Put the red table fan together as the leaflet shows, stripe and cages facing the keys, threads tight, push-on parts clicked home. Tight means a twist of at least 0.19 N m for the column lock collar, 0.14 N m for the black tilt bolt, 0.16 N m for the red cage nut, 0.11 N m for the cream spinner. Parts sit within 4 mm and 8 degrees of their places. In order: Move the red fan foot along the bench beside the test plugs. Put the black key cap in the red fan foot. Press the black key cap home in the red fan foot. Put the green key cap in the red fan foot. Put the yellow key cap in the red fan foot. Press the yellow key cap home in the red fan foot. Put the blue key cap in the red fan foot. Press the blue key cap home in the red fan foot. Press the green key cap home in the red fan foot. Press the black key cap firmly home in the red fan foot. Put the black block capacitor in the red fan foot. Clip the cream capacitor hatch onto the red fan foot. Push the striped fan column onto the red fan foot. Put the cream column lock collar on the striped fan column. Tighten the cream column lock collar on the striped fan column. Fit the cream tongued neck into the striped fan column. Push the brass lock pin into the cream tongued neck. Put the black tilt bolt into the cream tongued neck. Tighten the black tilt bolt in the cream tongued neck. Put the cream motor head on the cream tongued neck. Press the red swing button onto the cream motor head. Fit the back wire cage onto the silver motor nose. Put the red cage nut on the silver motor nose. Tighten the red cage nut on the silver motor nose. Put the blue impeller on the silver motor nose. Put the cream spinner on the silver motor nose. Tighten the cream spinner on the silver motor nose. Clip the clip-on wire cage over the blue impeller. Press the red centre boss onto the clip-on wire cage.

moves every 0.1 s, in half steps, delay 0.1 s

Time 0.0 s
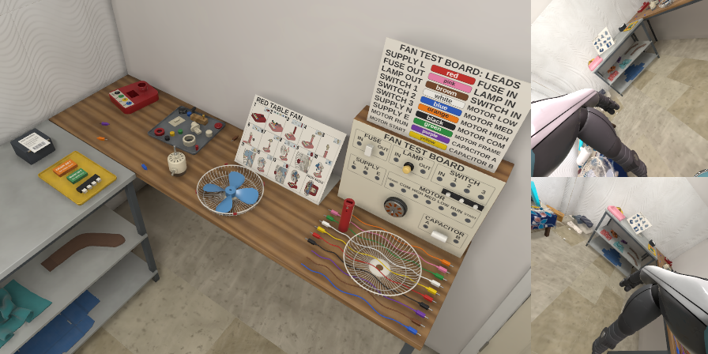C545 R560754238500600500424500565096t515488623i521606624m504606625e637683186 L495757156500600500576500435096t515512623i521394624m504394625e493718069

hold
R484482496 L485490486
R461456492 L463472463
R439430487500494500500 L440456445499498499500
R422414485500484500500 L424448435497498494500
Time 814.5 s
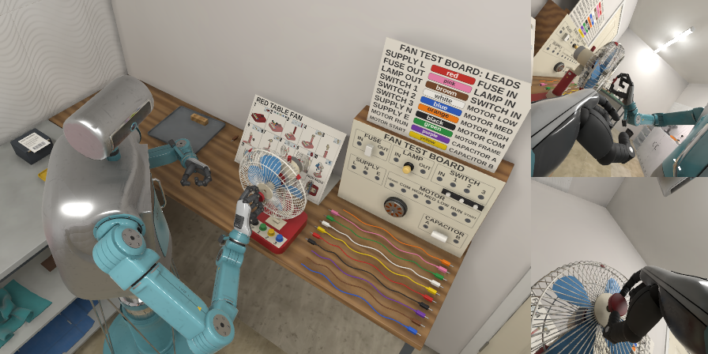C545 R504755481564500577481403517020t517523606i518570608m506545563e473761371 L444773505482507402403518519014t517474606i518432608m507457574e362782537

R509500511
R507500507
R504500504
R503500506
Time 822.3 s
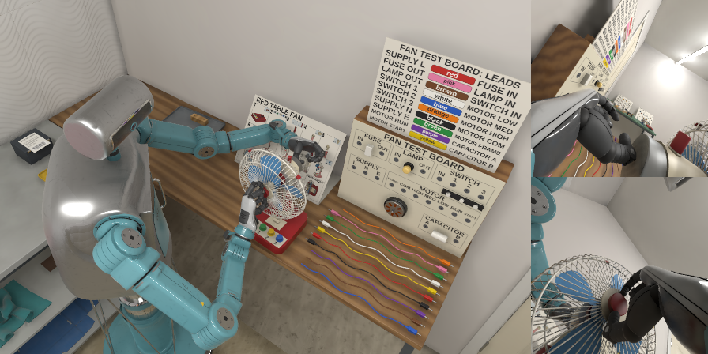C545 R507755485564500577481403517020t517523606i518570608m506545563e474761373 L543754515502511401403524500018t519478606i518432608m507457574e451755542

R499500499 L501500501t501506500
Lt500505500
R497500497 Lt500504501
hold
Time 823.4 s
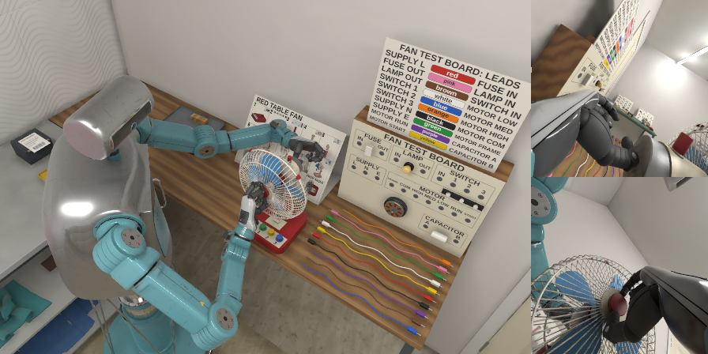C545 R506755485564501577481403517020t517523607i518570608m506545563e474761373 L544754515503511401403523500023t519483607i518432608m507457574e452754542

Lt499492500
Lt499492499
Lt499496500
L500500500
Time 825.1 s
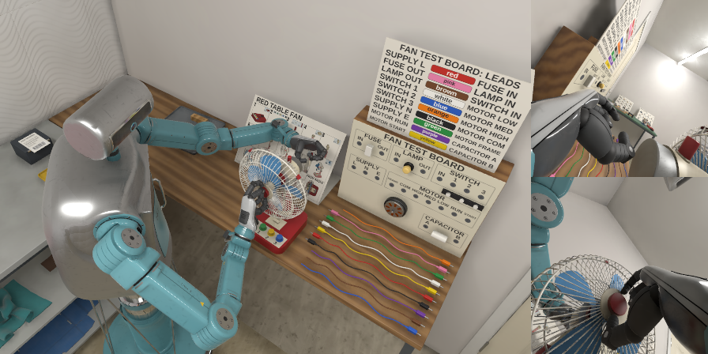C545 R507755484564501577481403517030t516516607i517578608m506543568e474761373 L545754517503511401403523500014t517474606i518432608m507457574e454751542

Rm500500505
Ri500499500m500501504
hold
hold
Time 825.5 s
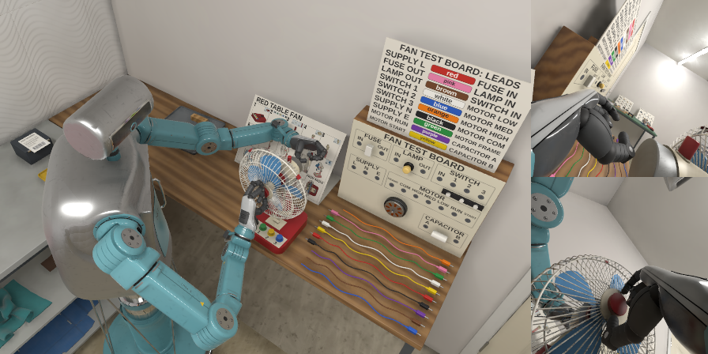C545 R507755485564501577481403517030t516516607i516577607m506544574e474761373 L545754517503511401403523500014t517474606i518432608m507457574e454751542

R488500484 L482500519
R473500467 L463500540
R458502448 L452504546
R449502437 L448508539
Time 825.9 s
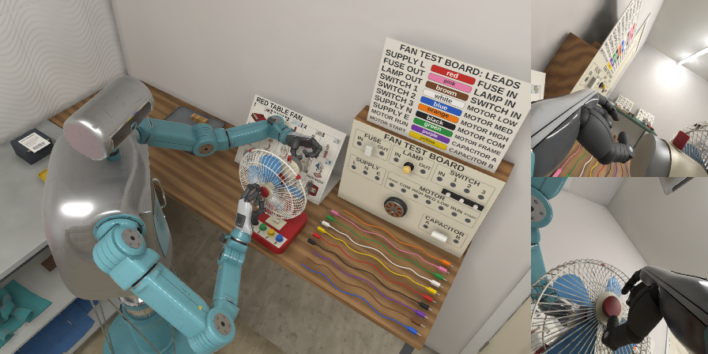C545 R501756478564501577481403517030t516516607i516577608m506544574e471761367 L539754523503511401403523500014t517474606i518432608m507457574e448757546

R454500441 L436516528499500499500
R463500455 L423522519497498494500
R476500473 L411524511495496493500
R488500484 L405524503494492492500e398570499
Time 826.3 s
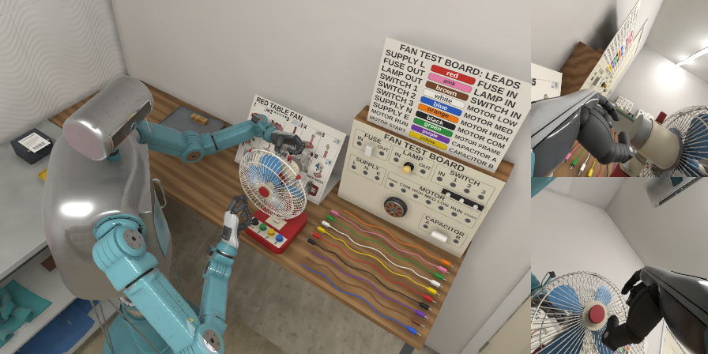C545 R493756468564501577481403517030t516516607i516577608m506544574e466758357 L523758528506510401403526497014t517474606i518432608m507457574e432771549

R495500493 L401522496493490490500
L399522492491488489500
R500500500 L398520490490484488500
L399518489488484486500
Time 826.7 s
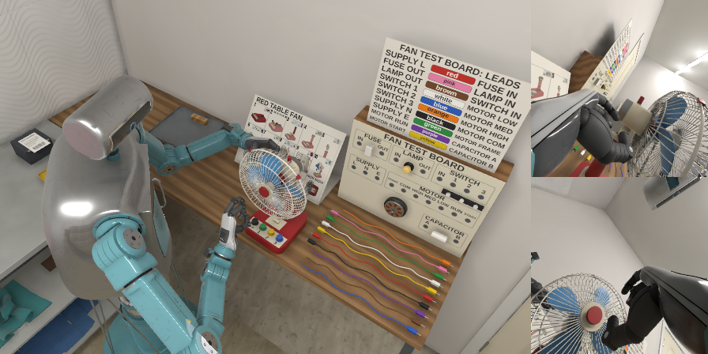C545 R493756467564501577481403517030t516516607i516577608m506544574e465758356 L502763526517504401407533485014t517474606i518432608m507457574e407784544

L399518489489484485500
L398518487491482486500e386520441
L393518486488480486500e371504452
L393518486488480486500e369490459
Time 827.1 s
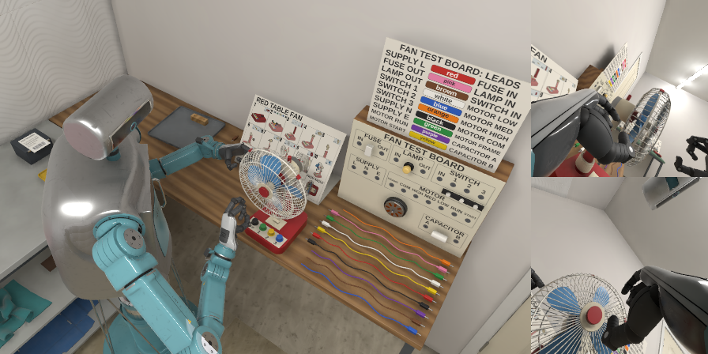C545 R493756467564501577481403517030t516516607i516577608m506544574e465758356 L480766524531495405413540470014t517474606i518432608m507457574e381788532

L410516488491484489500e397482468
L437512491494490492500e428482478
L464508494497496494500e460486490
L481504497e479492499
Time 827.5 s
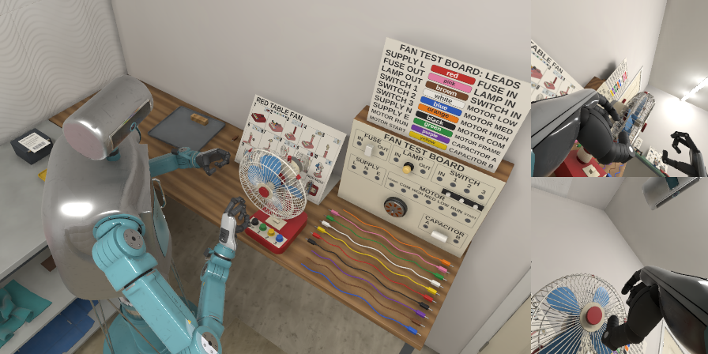C545 R493755467564500577481403517030t516516607i516577608m506544574e465758356 L465768522539488409419543460014t517474606i518432608m507457574e364785527

L491502498499500499500e490496502
L497502500
hold
hold
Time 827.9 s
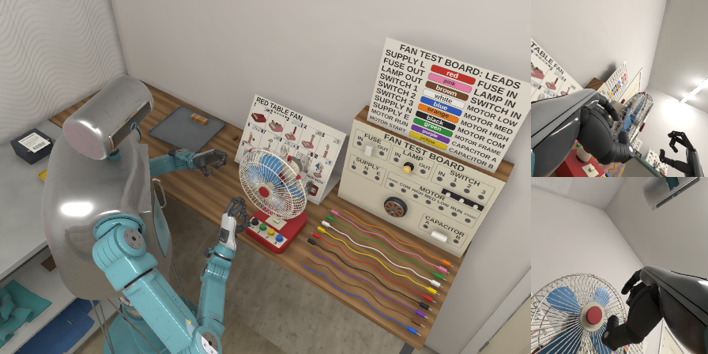C545 R493755467564501577481403517030t516516607i516577608m506544574e465758356 L464769522539488409419544460014t517474606i518432608m507457574e362784527

hold
hold
hold
hold
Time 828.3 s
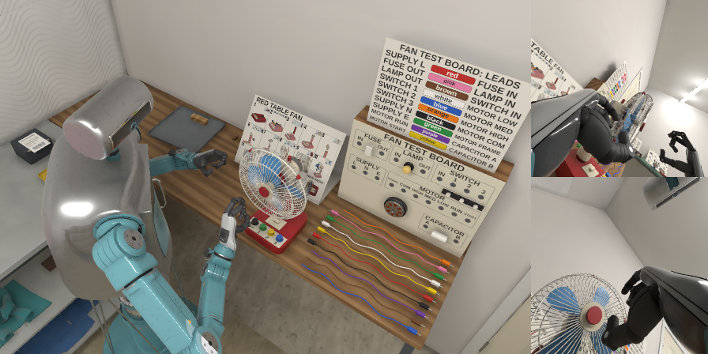C545 R493755467564501577481403517030t516516607i516577608m506544574e465758356 L464769522539488409419544460014t517474606i518432608m507457574e362784527

hold
hold
hold
hold
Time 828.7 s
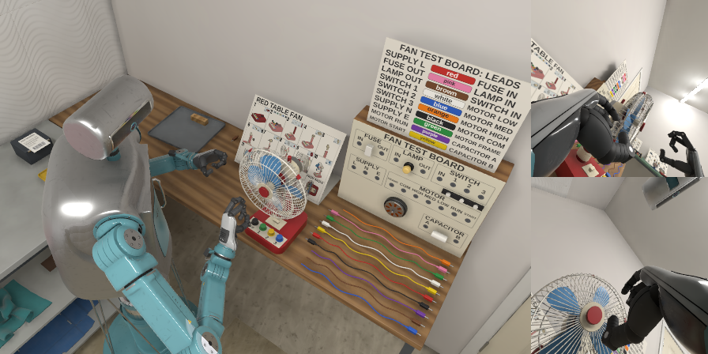C545 R493755467564501577481403517030t516516607i516577608m506544574e465758356 L464769522539488409419544460014t517474606i518432608m507457574e362784527

done
